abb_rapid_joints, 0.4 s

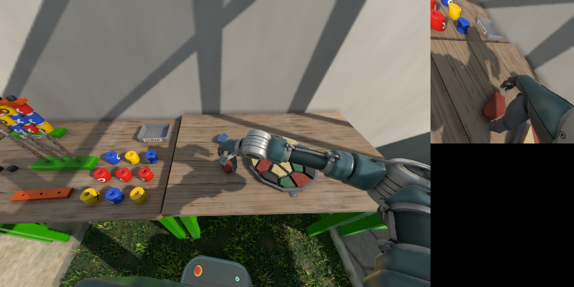R joints 75 40 -89 116 51 -59 44, 492 13 46, 0 0 -100, 77 64 0, 81, tips 15 -2 125, 24 95 126, 6 95 125, -10 40 66, -21 39 60. Torso joints 611. Base. Camera 131 9 551, 66 10 -74, 15 -99 0
MoveAbsJ [75.3,40.2,-89.3,116.3,50.8,-58.6,44.4], vmax, fine, tool0;
g_MoveTo 81.4;
Set_thumb [15.1,-1.5,124.5];
Set_index [23.9,94.9,125.6];
Set_middle [6.0,94.9,125.0];
Set_ring [-9.8,39.9,65.8];
Set_little [-21.0,38.8,59.7];
Set_torso [611.2];
Set_base [0.0,0.0,0.0];

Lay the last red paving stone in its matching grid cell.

MoveAbsJ [74.8,40.1,-89.5,115.9,50.2,-58.2,44.4], vmax, fine, tool0;
g_MoveTo 81.2;
Set_thumb [15.2,-0.7,124.6];
Set_index [23.8,94.6,125.5];
Set_middle [6.0,95.0,125.0];
Set_ring [-9.8,40.5,65.1];
Set_little [-21.2,39.3,59.5];
Set_base [-0.1,0.0,0.0];
